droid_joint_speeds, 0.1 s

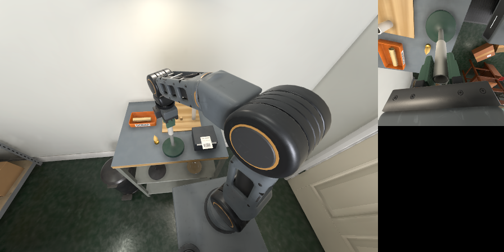R joints -27 2 111 0 67 -81, 391 165 222, 0 0 -100, -95 -30 0, 25. Torso joints 411. Base. Camera 14 152 652, 61 -12 -78, -19 -98 0

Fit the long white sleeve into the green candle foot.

[0.01, -0.01, 0.04, 0.00, -0.03, -0.01, 0.80, 0.000, 0.000, 0.000, 0.00]
